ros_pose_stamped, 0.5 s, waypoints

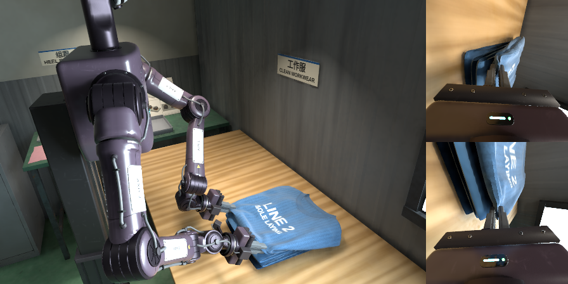R 425 -177 86, 85 13 -50, 50 7 86, 6. L 391 53 83, 86 13 -50, 49 8 87, 7. Base. Camera 146 -860 842, 18 88 -44, 97 -23 -6
right_pose: {position: {x: 0.4255, y: -0.1772, z: 0.0858}, orientation: {x: 0.566, y: 0.657, z: 0.379, w: 0.323}}
right_gripper: {position: 0.0065}
left_pose: {position: {x: 0.3913, y: 0.0526, z: 0.0833}, orientation: {x: 0.562, y: 0.659, z: 0.379, w: 0.326}}
left_gripper: {position: 0.0070}
base: {forward: 0.0000, left: 0.0000, turn_left: 0.000}

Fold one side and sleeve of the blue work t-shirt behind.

right_pose: {position: {x: 0.4253, y: -0.1773, z: 0.0859}, orientation: {x: 0.567, y: 0.657, z: 0.379, w: 0.323}}
right_gripper: {position: 0.0000}
left_pose: {position: {x: 0.3908, y: 0.0521, z: 0.0836}, orientation: {x: 0.563, y: 0.658, z: 0.379, w: 0.326}}
left_gripper: {position: 0.0260}
base: {forward: 0.0000, left: 0.0001, turn_left: 0.000}
